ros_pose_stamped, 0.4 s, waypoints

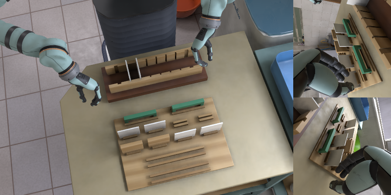R 481 -235 156, 36 -22 -91, 40 91 -6, 16, tips 13 25 105, 18 54 105, 4 54 105. L 434 167 156, 51 26 -82, -44 90 0, 12, tips 13 -27 105, 17 -51 105, 4 -52 105. Base. Camera 974 -102 1232, -39 4 -92, 22 97 -5
right_pose: {position: {x: 0.4808, y: -0.2350, z: 0.1565}, orientation: {x: 0.195, y: 0.957, z: -0.072, w: 0.203}}
right_gripper: {position: 0.0160}
right_thumb: {thumb_x: 0.0128, thumb_y: 0.0250, thumb_z: 0.1046}
right_index: {index_x: 0.0178, index_y: 0.0537, index_z: 0.1052}
right_middle: {middle_x: 0.0038, middle_y: 0.0535, middle_z: 0.1054}
left_pose: {position: {x: 0.4342, y: 0.1670, z: 0.1559}, orientation: {x: -0.216, y: 0.929, z: 0.070, w: 0.292}}
left_gripper: {position: 0.0124}
left_thumb: {thumb_x: 0.0125, thumb_y: -0.0266, thumb_z: 0.1046}
left_index: {index_x: 0.0175, index_y: -0.0514, index_z: 0.1050}
left_middle: {middle_x: 0.0038, middle_y: -0.0520, middle_z: 0.1049}
base: {forward: 0.0000, left: 0.0000, turn_left: 0.000}

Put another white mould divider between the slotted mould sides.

right_pose: {position: {x: 0.5068, y: -0.1921, z: 0.1442}, orientation: {x: 0.406, y: 0.867, z: -0.160, w: 0.241}}
right_gripper: {position: 0.0164}
right_thumb: {thumb_x: 0.0126, thumb_y: 0.0247, thumb_z: 0.1048}
right_index: {index_x: 0.0178, index_y: 0.0542, index_z: 0.1056}
right_middle: {middle_x: 0.0038, middle_y: 0.0531, middle_z: 0.1051}
left_pose: {position: {x: 0.4641, y: 0.2638, z: 0.1666}, orientation: {x: -0.327, y: 0.904, z: 0.093, w: 0.260}}
left_gripper: {position: 0.0125}
left_thumb: {thumb_x: 0.0121, thumb_y: -0.0269, thumb_z: 0.1047}
left_index: {index_x: 0.0174, index_y: -0.0513, index_z: 0.1050}
left_middle: {middle_x: 0.0039, middle_y: -0.0521, middle_z: 0.1049}
